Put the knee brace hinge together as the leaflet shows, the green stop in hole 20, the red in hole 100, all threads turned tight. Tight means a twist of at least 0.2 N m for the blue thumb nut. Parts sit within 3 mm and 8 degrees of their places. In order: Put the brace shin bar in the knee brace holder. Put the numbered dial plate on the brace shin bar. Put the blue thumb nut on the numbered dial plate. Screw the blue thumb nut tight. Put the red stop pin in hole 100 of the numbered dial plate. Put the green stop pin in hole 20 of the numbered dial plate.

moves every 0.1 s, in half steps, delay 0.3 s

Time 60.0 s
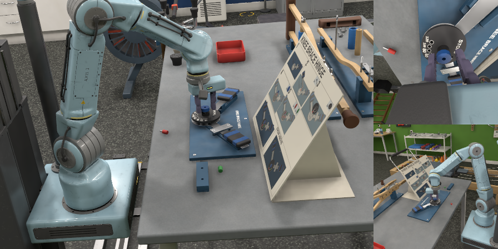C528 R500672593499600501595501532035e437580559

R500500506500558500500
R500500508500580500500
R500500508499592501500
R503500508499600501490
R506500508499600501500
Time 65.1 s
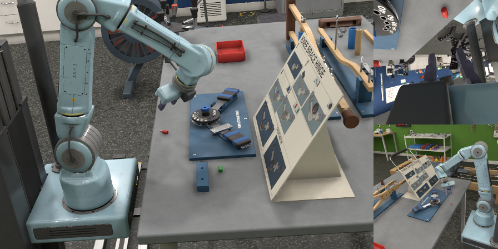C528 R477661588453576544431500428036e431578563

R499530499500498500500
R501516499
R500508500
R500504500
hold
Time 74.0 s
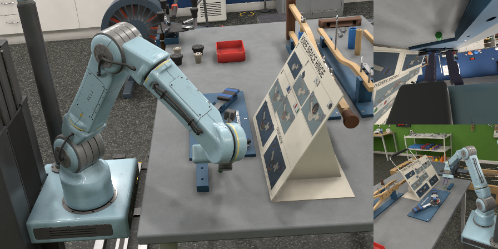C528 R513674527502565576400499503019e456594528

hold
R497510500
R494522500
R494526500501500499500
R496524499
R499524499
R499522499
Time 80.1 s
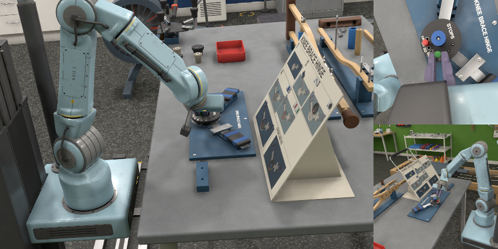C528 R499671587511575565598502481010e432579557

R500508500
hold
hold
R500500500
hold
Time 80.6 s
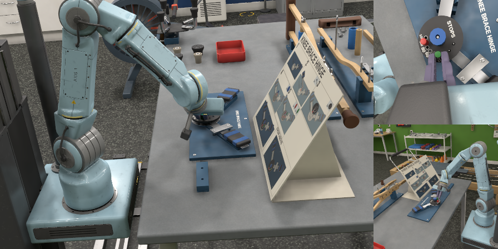C528 R499674587511575565598502481010e433579556

hold
hold
R500500500500500500512
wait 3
R500494500
R497472500
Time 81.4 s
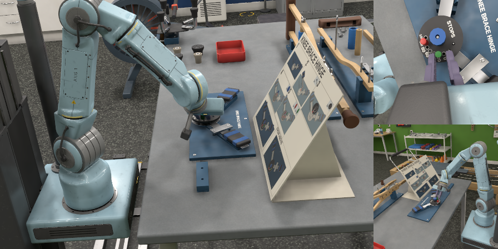C528 R499674587511575565598502481022e433579556

R494448497
R494430489
R496422480
R496428478
R496442480
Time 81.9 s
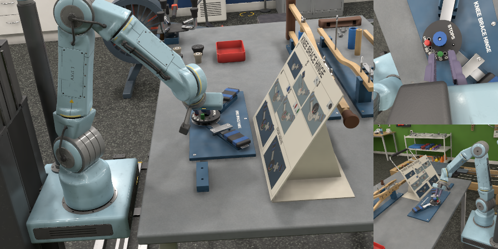C528 R499667587511575565598502481022e428578558

R498454485
R499468489
R500484494
hold
hold
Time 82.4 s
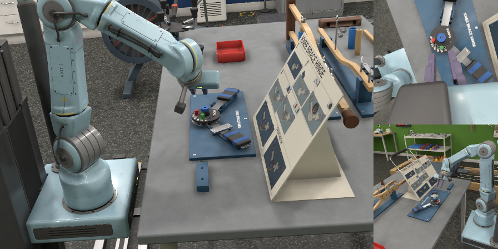C528 R497650581511575565598502481022e418577563

hold
hold
hold
hold
hold
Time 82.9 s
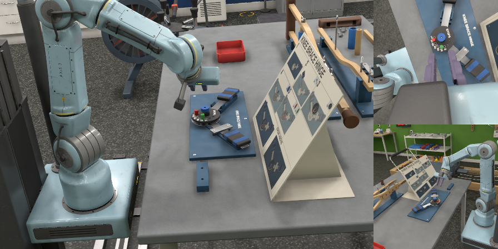C528 R497647581511575565598502481022e418577564

hold
hold
hold
hold
hold
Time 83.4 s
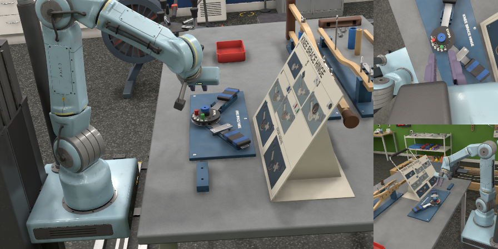C528 R497648581511575565598502481022e418577564

done
